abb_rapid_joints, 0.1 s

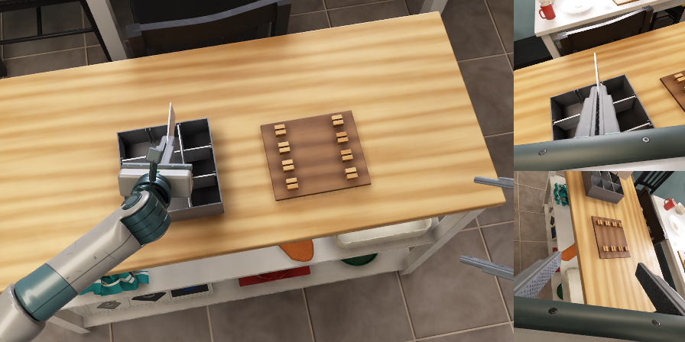R joints 61 64 -14 137 -78 87 -14, 466 -251 1131, 48 56 -67, 87 -26 41, 128. L joints 89 57 -83 117 -131 64 60, 733 279 1009, 79 -12 -61, -14 -99 0, 2. Torso joints 620. Base. Camera 222 156 2109, 36 -4 -93, -12 -99 0
T_ROB_R: MoveAbsJ [61.0,64.3,-13.8,136.7,-77.8,87.3,-14.1], vmax, fine, tool0;
T_ROB_R: g_MoveTo 128.0;
T_ROB_L: MoveAbsJ [88.6,57.3,-82.8,116.8,-131.5,64.0,59.7], vmax, fine, tool0;
T_ROB_L: g_MoveTo 1.8;
Set_torso [620.5];
Set_base [0.0,0.0,0.0];

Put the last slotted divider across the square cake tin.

T_ROB_L: MoveAbsJ [86.9,58.6,-82.7,118.1,-136.7,70.4,67.1], vmax, fine, tool0;
T_ROB_L: g_MoveTo 0.0;
Set_base [-0.2,0.0,0.0];
